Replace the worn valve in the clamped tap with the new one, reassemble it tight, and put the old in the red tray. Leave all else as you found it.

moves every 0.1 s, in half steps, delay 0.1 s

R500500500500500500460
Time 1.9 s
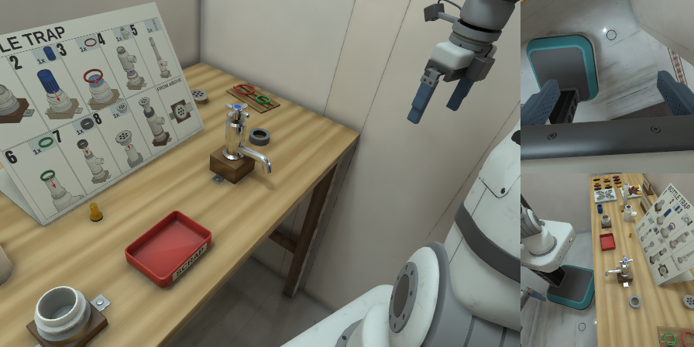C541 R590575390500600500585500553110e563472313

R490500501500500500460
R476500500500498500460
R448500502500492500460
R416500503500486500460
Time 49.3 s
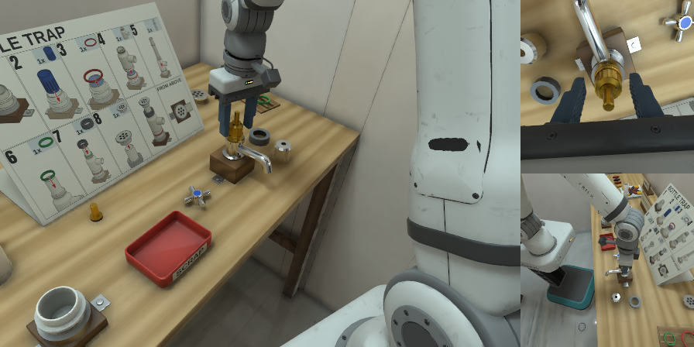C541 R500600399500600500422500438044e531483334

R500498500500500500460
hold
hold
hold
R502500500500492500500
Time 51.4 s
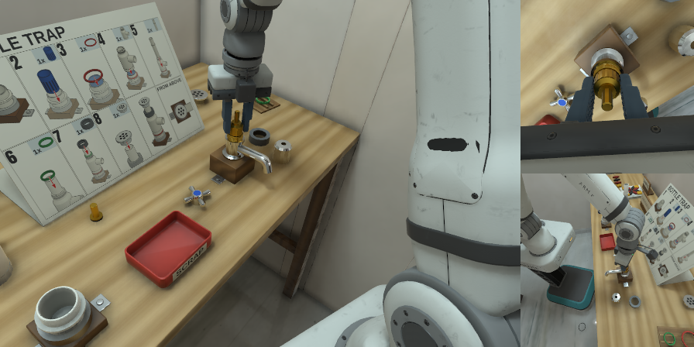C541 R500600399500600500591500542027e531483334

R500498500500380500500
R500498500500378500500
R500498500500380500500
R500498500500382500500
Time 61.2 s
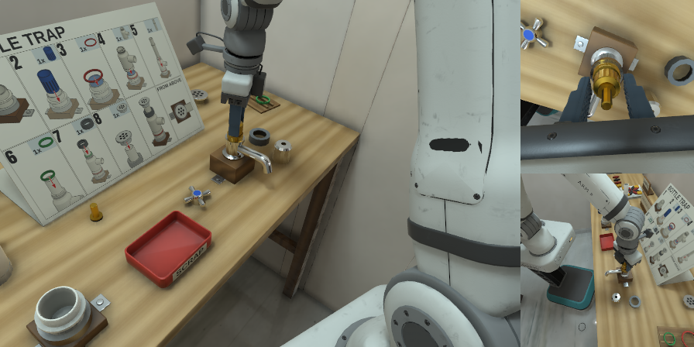C541 R500599399500600500526500597036e531483333

R500500500500618500500
R500500500500618502500
R500500500500618502500
R500500498498618500500
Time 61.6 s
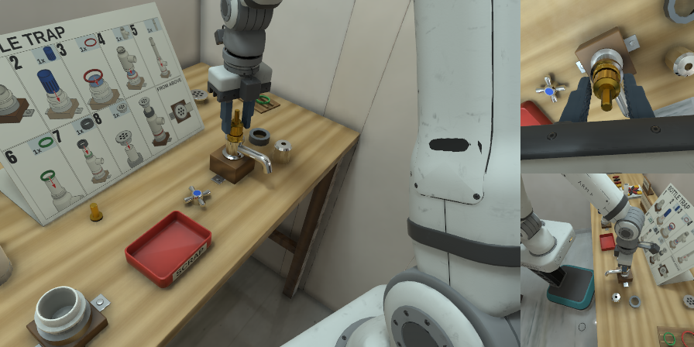C541 R500600399500600500588500547036e531483333

R500498498498618500500
R500500500500618500500
R502500500500618500500
R500500500500618500500
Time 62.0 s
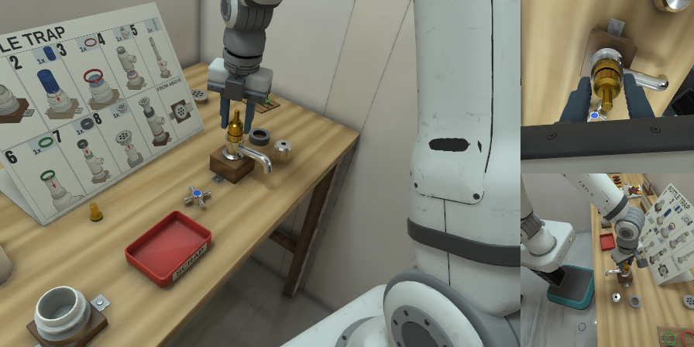C541 R500600399500600500594500466036e531483333

R500500500500618500500
R500500500500610500500
R500498500500572500500
R500498500
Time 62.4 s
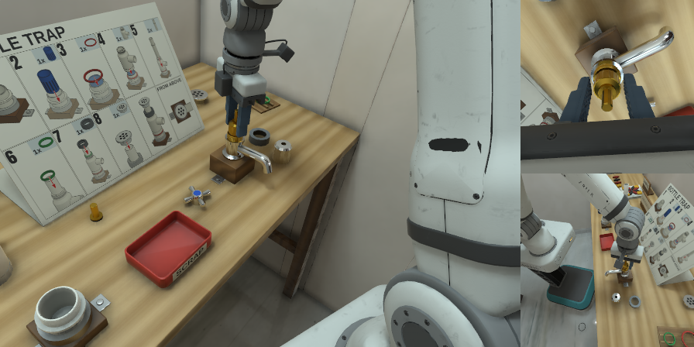C541 R500600399500600500543500410036e531483334

hold
hold
R500500500500500502464
hold
R500500500500500500500
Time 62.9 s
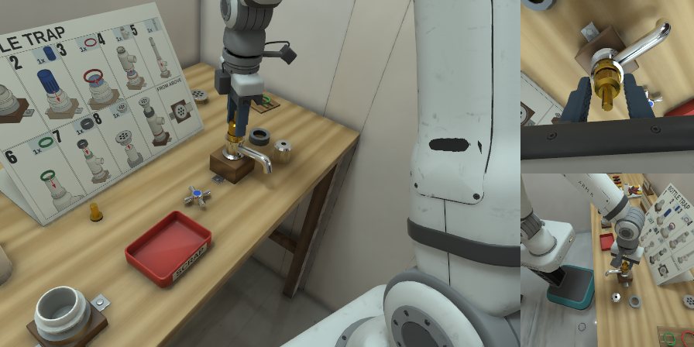C541 R500599399500600500538500408033e531483333

hold
R500500500500476500500
R500500500500432500500
R500500500500396500500
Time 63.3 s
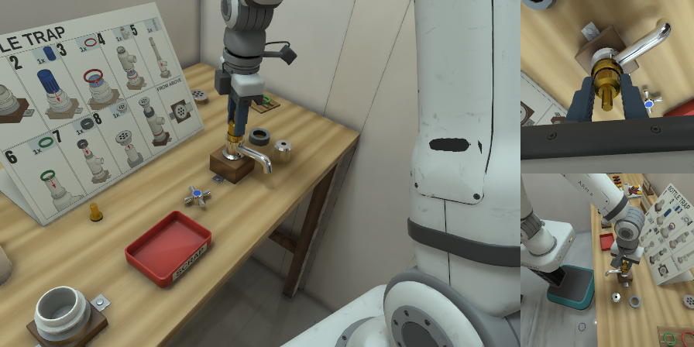C541 R500599399500600500543500410028e531483334

R500500500500384500500
R500500500500382500500
R502500500502382500500
R502500500502382500500
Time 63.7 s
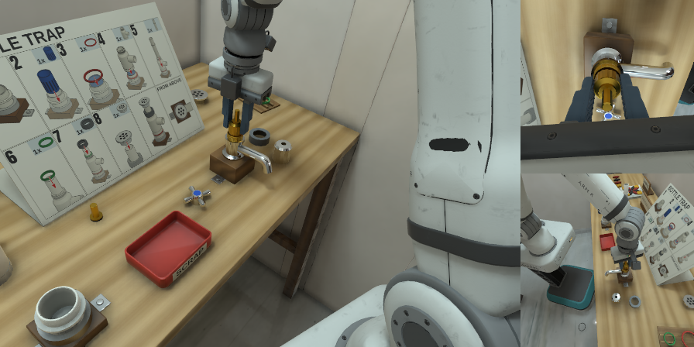C541 R500599399500600500593500464028e531483334

R502500500500382500500
R502500500500382500500
R502500500500382500500
R502500500500382500500
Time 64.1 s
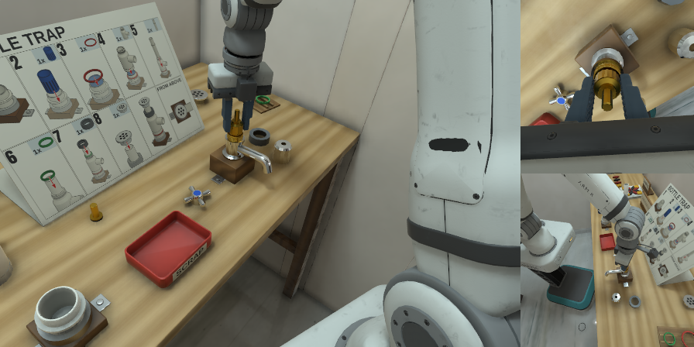C541 R500599399500600500590500545028e531483334

R502500500502382500500
R502500500502382500500
R502500500500382500500
R502500500500382500500
